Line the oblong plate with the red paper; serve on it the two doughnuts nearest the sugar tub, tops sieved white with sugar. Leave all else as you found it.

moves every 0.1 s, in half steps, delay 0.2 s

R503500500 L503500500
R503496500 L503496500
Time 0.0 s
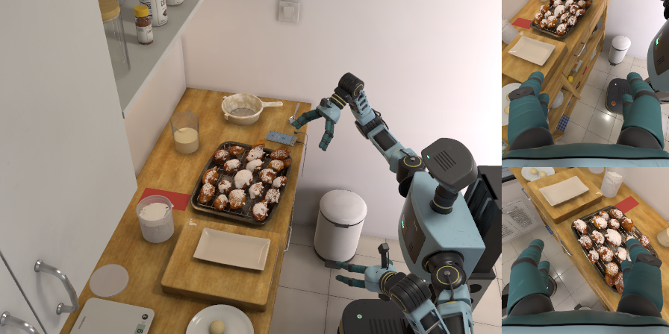C543 R551760572438566457435488575111t519434631i519566631m481566631r481434631e617787623 L574763435477564573597511521112t519566631i519434631m481434631r481566631e629788374

R503488500e498490499 L503488500e497490500
R502476501e500478500 L502476501e499478502
R502464501e500464500 L502464501e500464500
R503452500e496456499 L503452500e490460503
R503440500e491448495 L503440500e481456505
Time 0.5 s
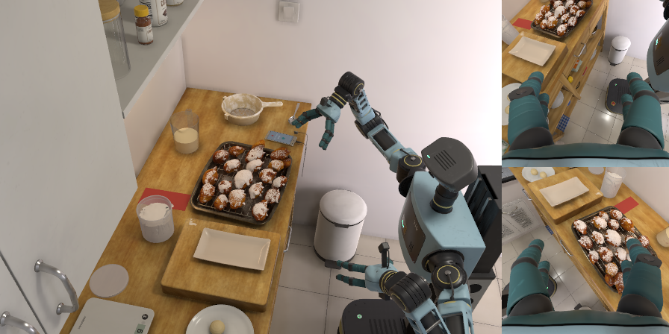C543 R550758572439566457435488575111t519434631i519566631m481566631r481434631e617785623 L574762435477564573597511521112t519566631i519434631m481434631r481566631e628787374

R503440500e491446495 L503440500e479454504
R502446501e496450499 L502446501e490454503
R502446501e498450499 L502448501e496450502
R503448500e498450499 L502450501e500450500
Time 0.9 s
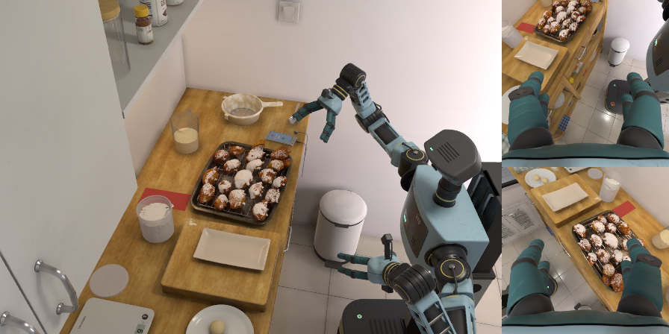C543 R551750572439566457435488575111t519434631i519566631m481566631r481434631e616777622 L574753435477564573597511521112t519566631i519434631m481434631r481566631e626780375

R503454500e500454500 L503454500e500454500
R503456500e498458499 L503456500e497458500
R503458500e500460500 L503458500e497460500
R503458500e500460500 L503458500e500460500
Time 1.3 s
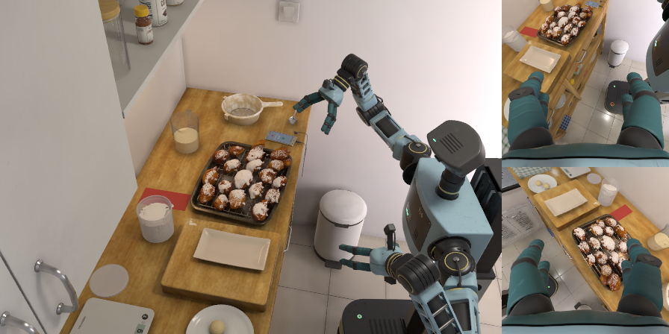C543 R551740572439566457435488575111t519434631i519566631m481566631r481434631e616767622 L574744435477564573597511521112t519566631i519434631m481434631r481566631e626770375

R503460500e500462500 L503460500e501460498
R503462500e502462501 L503460500e503460500
R502458501e500460500 L502458501e497460500
R502458501e500460500 L502458501e500458500
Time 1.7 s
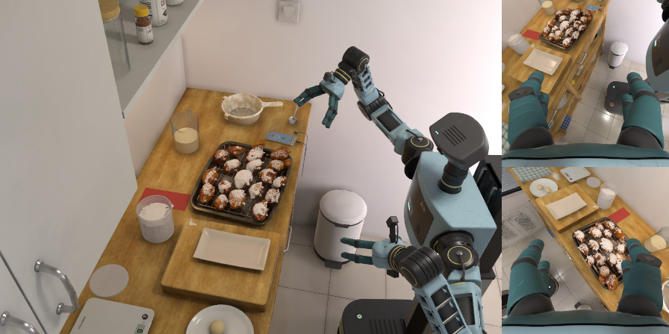C543 R551734572439566457435488575111t519434631i519566631m481566631r481434631e616762622 L574738435477564573597511521112t519566631i519434631m481434631r481566631e626765375

R502458501e500460500 L502460501e500460500
R503462500e500462500 L503462500e500462500
R504462501e500464500 L504462501e500464500
R504464501e500464500 L504462501e500464500
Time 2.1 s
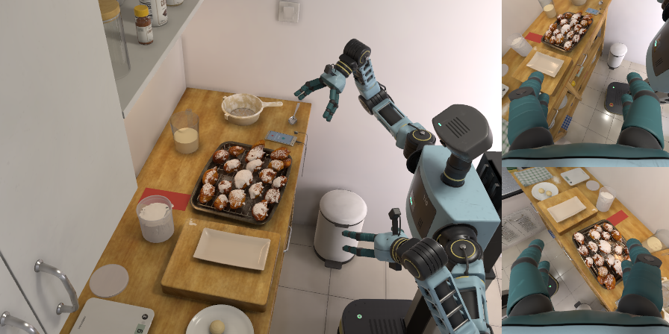C543 R550728572439566457435488575111t519434631i519566631m481566631r481434631e616755622 L574731435477564573597511521112t519566631i519434631m481434631r481566631e626758375

R503460500e498464499 L503460500e496464499
R503462500e500462500 L503462500e497464500
R503460500e497464500 L503462500e497462500
R503458500e500458500 L503458500e500458500
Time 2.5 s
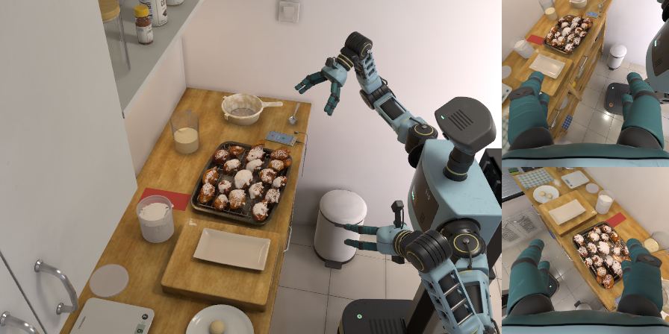C543 R551721572439566457435488575111t519434631i519566631m481566631r481434631e616749622 L574725435477564573597511521112t519566631i519434631m481434631r481566631e626752375

R503454500e500454500 L503454500e500454500
R502452501e500452500 L503452500e500452500
R502452501e500452500 L502452501e497452500
R502454501e503454502 L502456501e507450498
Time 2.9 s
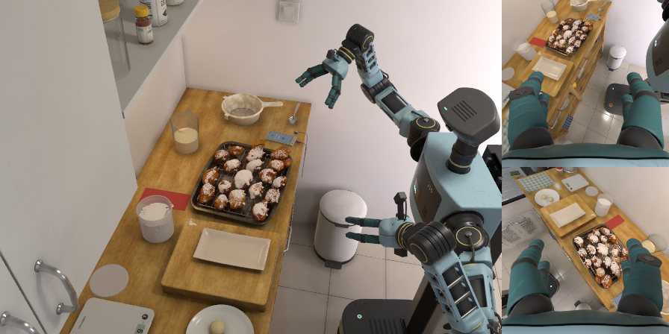C543 R551713572439566457435488575111t519434631i519566631m481566631r481434631e616740622 L574717435477564573597511521112t519566631i519434631m481434631r481566631e626743375

R503464500e511458506 L502464501e522448494
R504476501e509470505 L504476501e522462494
hold
hold
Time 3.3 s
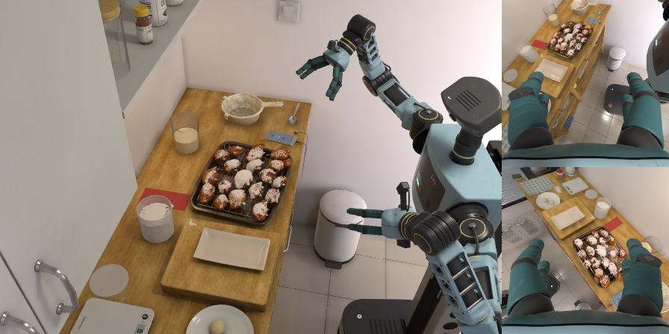C543 R550707572439566457435488575111t519434631i519566631m481566631r481434631e617734623 L573710435477564573597511521112t519566631i519434631m481434631r481566631e627737374

hold
hold
B501500502
B504498509
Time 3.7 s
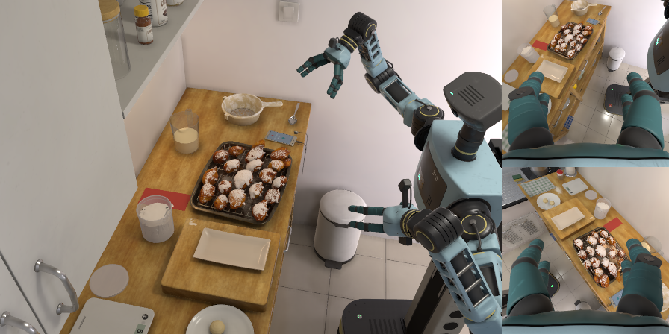C543 R551706572439566457435488575111t519434631i519566631m481566631r481434631e618733623 L574709435477564573597511521112t519566631i519434631m481434631r481566631e629734374

B510495521
B516492534
B522491545
B527489555
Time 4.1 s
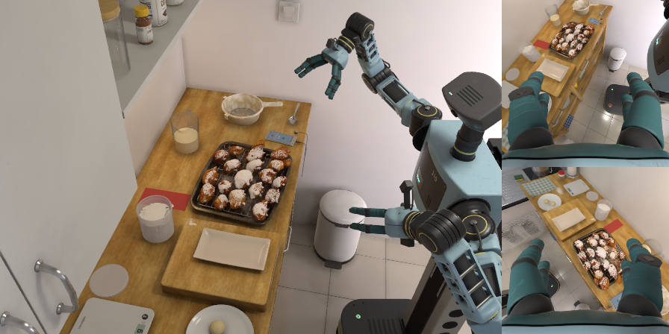C543 R546705569440566455432488572111t519434631i519566631m481566631r481434631e607733622 L575709433474564573596511525112t519566631i519434631m481434631r481566631e632734374

B531487564
B534486572
B537485577
B540485581
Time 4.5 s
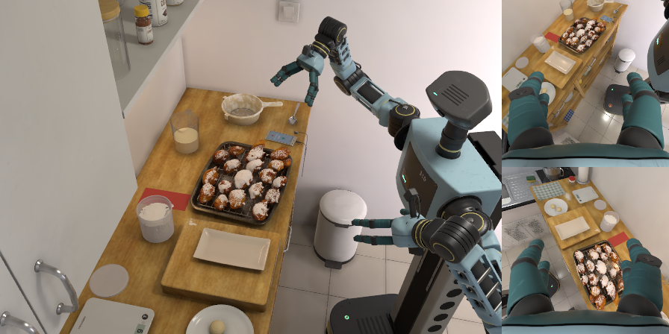C543 R527706557447566447423488562111t519434631i519566631m481566631r481434631e584733618 L574709426464564568592511538112t519566631i519434631m481434631r481566631e639734375

B541484583
B540484583
B539484581
B537486577
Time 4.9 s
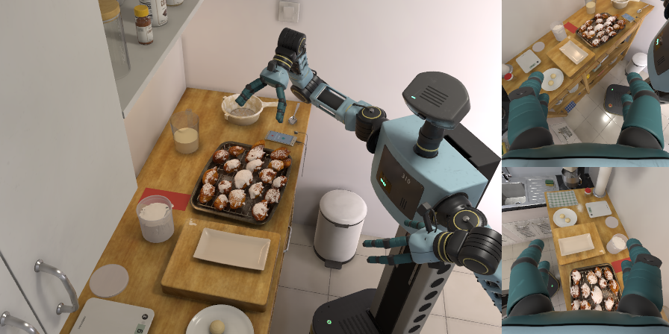C543 R499706527463566435409488540111t519434631i519566631m481566631r481434631e533732598 L578709412448564557579511560112t519566631i519434631m481434631r481566631e655734381

B534487571
B531488564
B527488555
B521490545
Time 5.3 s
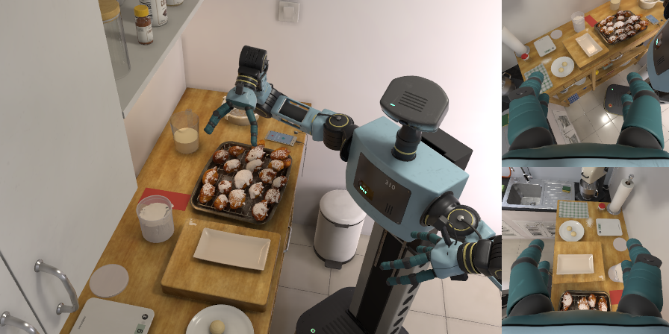C543 R482706497477566429403488520111t519434631i519566631m481566631r481434631e502732575 L583709402437564544565511575112t519566631i519434631m481434631r481566631e666734388

B515493533
B510496521
B505498509
hold
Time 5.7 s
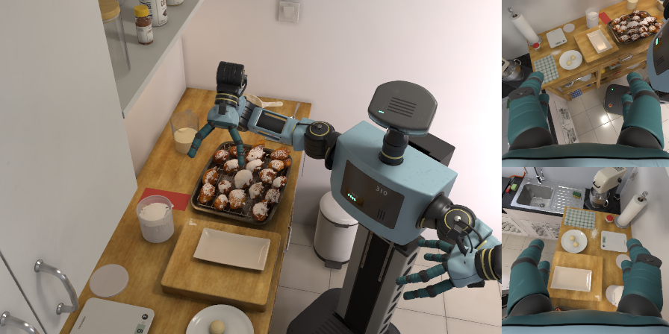C543 R475706481485566427401488509111t519434631i519566631m481566631r481434631e490732564 L587709397433564537556511582112t519566631i519434631m481434631r481566631e670734392

hold
hold
hold
hold
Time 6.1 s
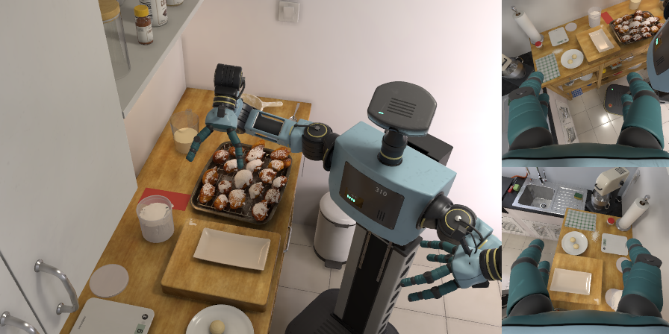C543 R475705478486566426401488508111t519434631i519566631m481566631r481434631e487732561 L588709397432564536554511583112t519566631i519434631m481434631r481566631e670734392

hold
hold
R503498502
hold
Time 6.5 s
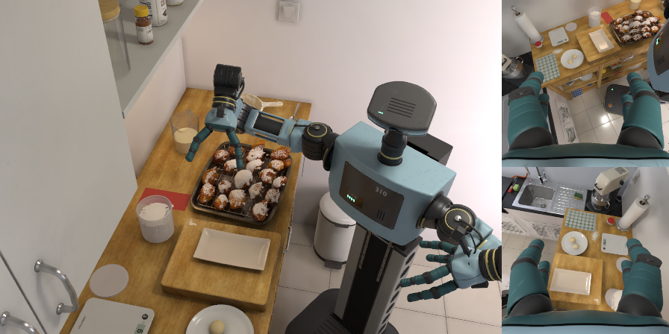C543 R475706478486566426401488508111t519434631i519566631m481566631r481434631e487732561 L588709397432564536554511583112t519566631i519434631m481434631r481566631e670734392

hold
hold
R498508509500504500500t500512500i500488500m500488500r500512500
R492518519501510498500
R482536536504522498500t500511500i500489500m500489500r500511500
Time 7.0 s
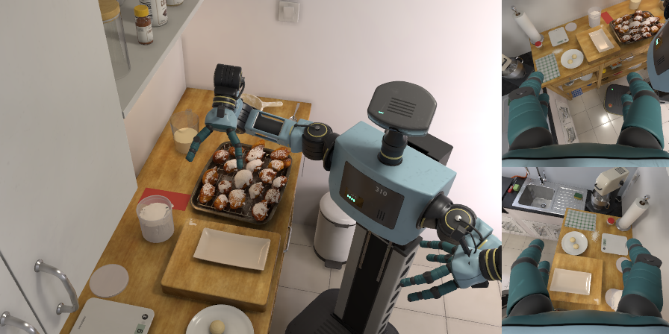C543 R475706478486566426401488508111t519434631i519566631m481566631r481434631e487732561 L588709397432564536554511583112t519566631i519434631m481434631r481566631e670734392

R473554555505532496500t500510499i500490499m500490499r500510499
R463572570506542495500t500511500i500490500m500490500r500510500
R457584581508548493500t500511500i500489500m500489500r500511500
R454592586508550493500t500512500i500489500m500489500r500511500e627438614
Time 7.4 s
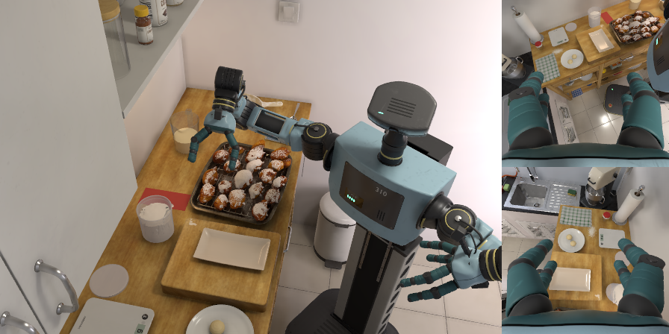C543 R472711483480567429402489517088t519448631i519552632m481552632r481448632e491733569 L588709397432564536555511583112t519566631i519434631m481434631r481566631e670734392

R452594587508552493500t500504500i500489500m500489500r500511500e619448588
R450594587506554492500t500505500i500496500m500496500r500504500e600462560
R450594587507554491500t500503500i500496500m500496500r500504500e585468544
R450594587507554491500t500508499i500490499m500490499r500510499
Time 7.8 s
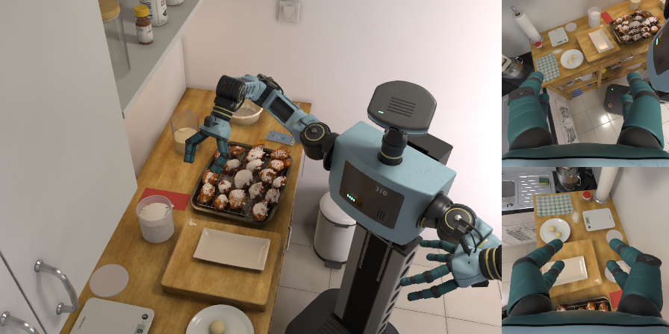C543 R464726496464571440411491544062t519462631i519540631m481540631r481460631e511724590 L588709397432564536555511583112t519566631i519434631m481434631r481566631e670734392

R450596587507554491500t500501500i500498500m500498500r500502500
R450594587505554491500
R450594587505554491500
R451594586503554490500t500499500
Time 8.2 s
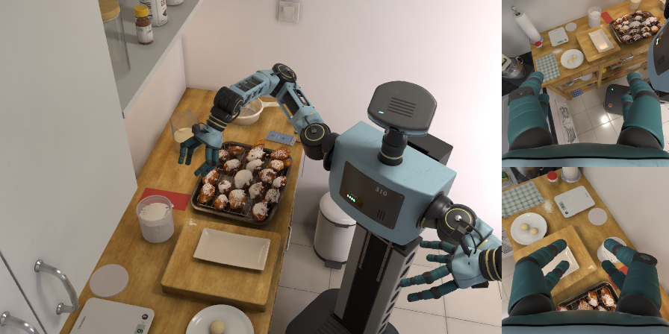C543 R455742511451575456428494569050t519467631i519533631m481533631r481467631e524719596 L588709397432564536555511583112t519566631i519434631m481434631r481566631e670734392

R451596586503554490500
R448596586503554490500
R448594586503554490500
R448594586500554490500
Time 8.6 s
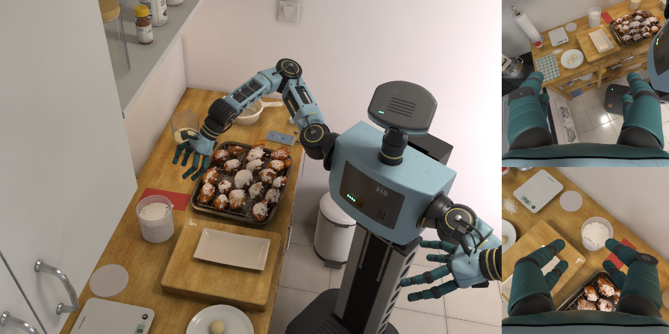C543 R445760527445580475455497589055t519464631i519536631m481536631r481464631e528715596 L588709397432564536554511583112t519566631i519434631m481434631r481566631e670734392

R448596586500556490500e463514489
R448596586499556492500
R448594583499554492500
R451588579499550492500
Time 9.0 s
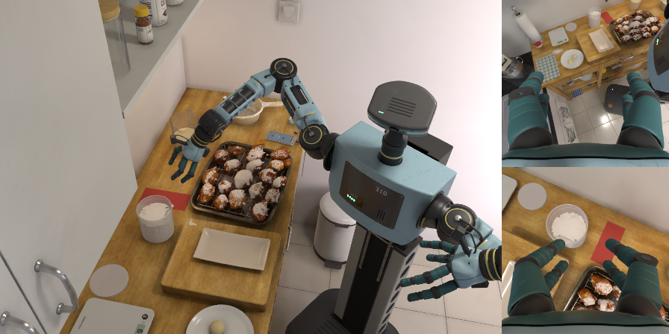C543 R436776542445583493485499599055t519464631i519536631m481536631r481464631e522716594 L588709397432564536554511583112t519566631i519434631m481434631r481566631e670734392

R457578568499544492500
R469558552499534494500
R480540535500524497500
R490520520
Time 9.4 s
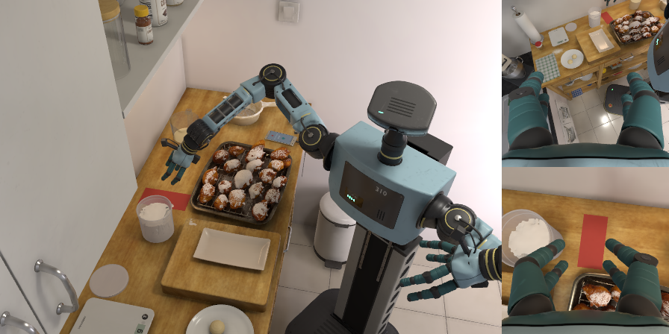C543 R428789554449586505510500600055t519464631i519536631m481536631r481464631e517719592 L588709397432564536554511583112t519566631i519434631m481434631r481566631e670734392

R495508509500506500500
hold
hold
hold
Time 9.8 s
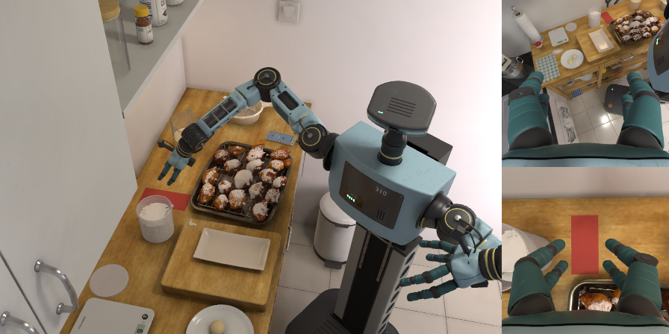C543 R425795559451587510520500598055t519464631i519536631m481536631r481464631e514721591 L588709397432564536554511583112t519566631i519434631m481434631r481566631e670734392

hold
hold
R504498501
hold
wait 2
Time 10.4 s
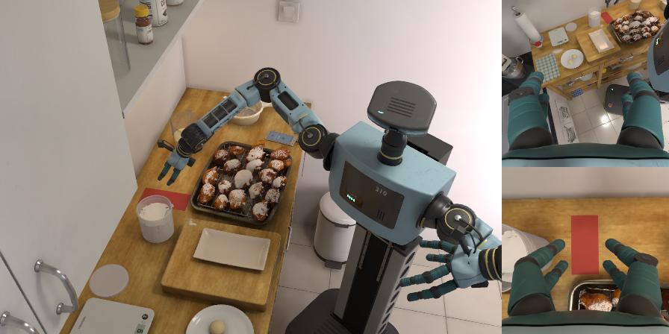C543 R425795559451587510521500598055t519464631i519536631m481536631r481464631e514721591 L588709397432564536555511583112t519566631i519434631m481434631r481566631e670734392

R500502500498500496500t500506500i500495500m500495500r500505500
R496508502497500490500t500510500
R492516504496500482500t500505500i500495500m500495500r500505500
R486526505496500476500t500505500i500495500m500495500r500505500
R482536504495500468500i500494500m500494500r500506500
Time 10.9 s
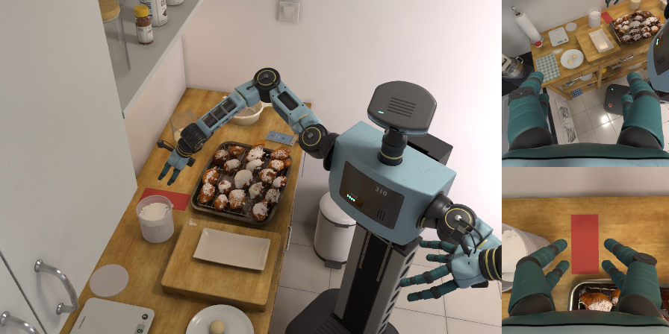C543 R425795558453588510521500598047t519469631i519533632m481533632r481467631e513721590 L588709397432564536554511583112t519566631i519434631m481434631r481566631e670734392

R479542504491500463500i500496499m500496499r500504499
R476544504491500460500t500506499i500491498m500491498r500509498
R478546506492500458500t500501500i500498500m500498500r500502500
R479550504492500461500
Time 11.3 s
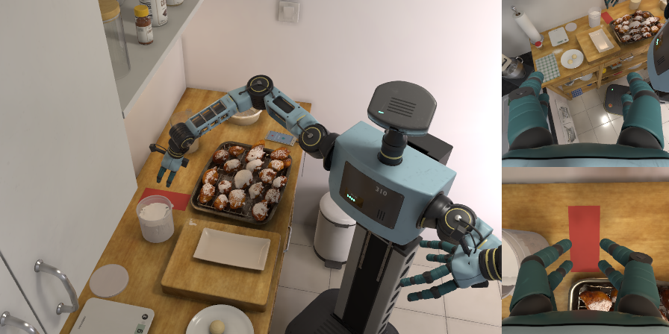C543 R422801559468595507521500598037t519474631i519527631m481527631r481473631e506728586 L588709397432564536554511583112t519566631i519434631m481434631r481566631e670734392

R483556502493498464500
R489564501495498474500
R494568501496500482500t500499500
R499568502
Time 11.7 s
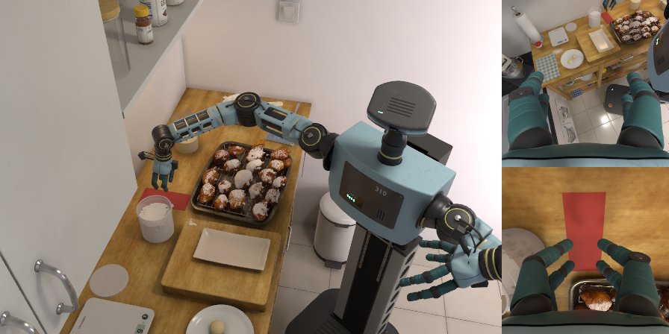C543 R419809560492600502520500598033t519475631i519525631m481525631r481475631e496739577 L588709397432564536554511583112t519566631i519434631m481434631r481566631e670734392

R500560503
R500546503
R500534500
R502520501
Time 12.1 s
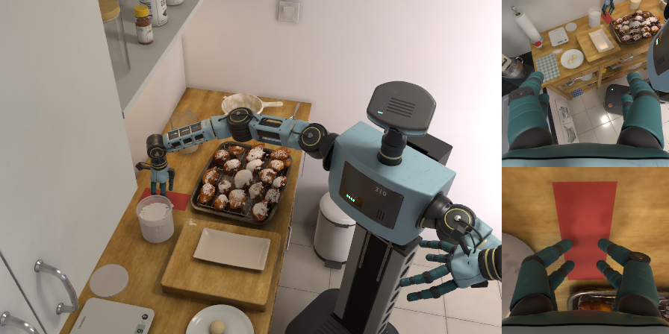C543 R418821560501600499520500598034t519474631i519525631m481525631r481475631e492747568 L588709397432564536554511583112t519566631i519434631m481434631r481566631e670734392

R503512500
R502504501
hold
hold
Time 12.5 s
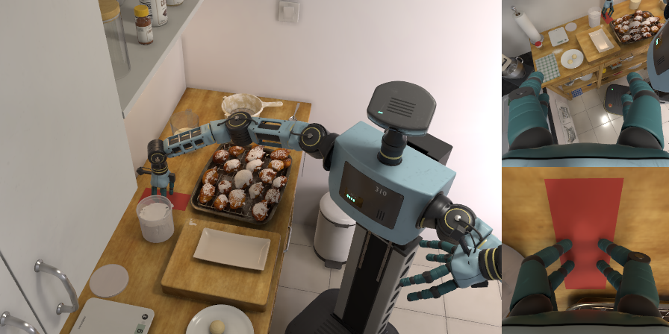C543 R418826560500600500520500598034t519474631i519525631m481525631r481475631e491749566 L588709397432564536554511583112t519566631i519434631m481434631r481566631e670734392

Rt500505500i500495500m500495500r500506500
hold
Rt500505500i500494500m500494500
Rt500505500i500494500m500494500r500506500
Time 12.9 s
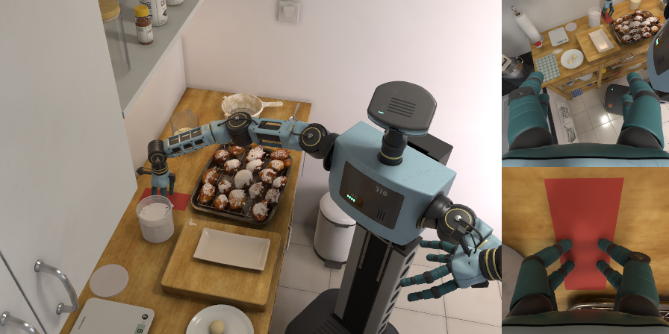C543 R418826560500600500520500598033t519475631i519525631m481525631r481476631e491749566 L588709397432564536554511583112t519566631i519434631m481434631r481566631e670734392

Rt500505500i500494500m500495500r500506500
Rt500505500i500494500m500495500
Rt500505500i500494500m500495500r500506500
Rt500505500i500494500m500495500r500505500
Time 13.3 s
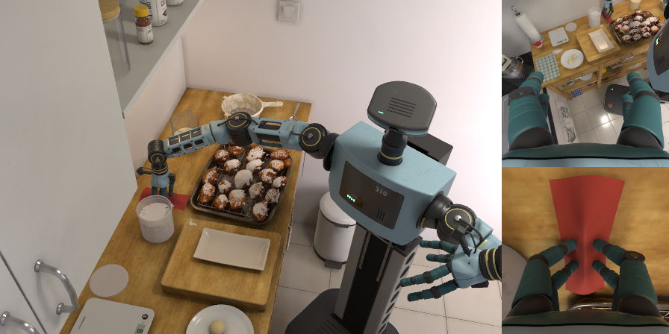C543 R418826560500600500520500598019t519482631i519518631m481518631r481483631e491749566 L588709397432564536555511583112t519566631i519434631m481434631r481566631e670734392

Rt500505500i500494500m500495500r500505500
Rt500505500i500494500m500495500r500505500
Rt500505500i500495500m500495500r500505500
Rt500505500i500495500m500495500r500505500
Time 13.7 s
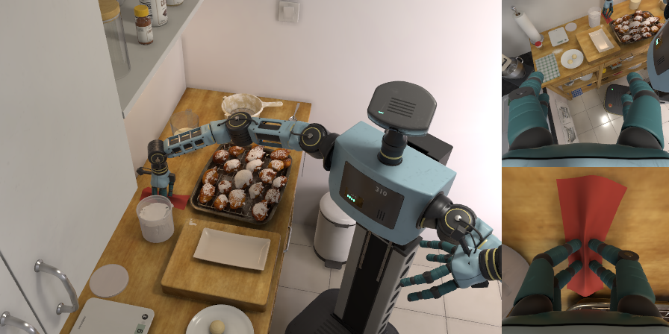C543 R418826560500600500520500598007t519488631i519511631m481512631r481488631e491749566 L588709397432564536555511583112t519566631i519434631m481434631r481566631e670734392

Rt500505500i500495500m500495500r500505500
Rt500506500i500494500m500495500r500506500
Rt500502499i500498499m500493499r500507499
R502504501m500492499
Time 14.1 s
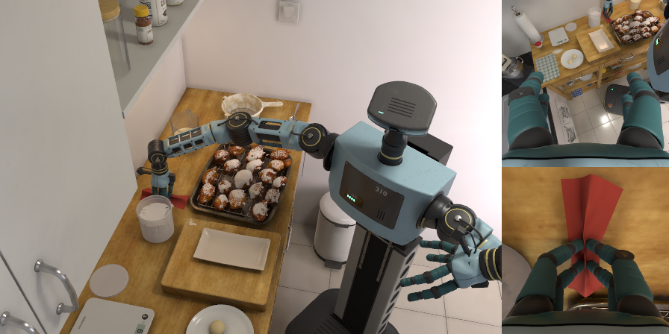C543 R418826560500600500520500598000t519492632i519508632m481508632r481492632e491749566 L588709397432564536555511583112t519566631i519434631m481434631r481566631e670734392

Rt500507497i500492497m500493497r500507497
Rt500510496i500487495m500488494r500512494
Rt500513495i500482492m500484491r500517491
Rt500513494m500483491r500518491
hold
R502500501
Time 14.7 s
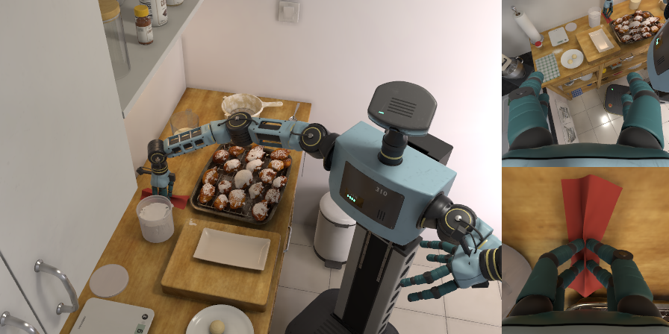C543 R418825560500600500520500598000t519492632i519508633m481508632r481493632e491749566 L588709397432564536554511583112t519566631i519434631m481434631r481566631e670734392

R502494501
R502484501
R504470501
R507452501
R512440497
R517426498
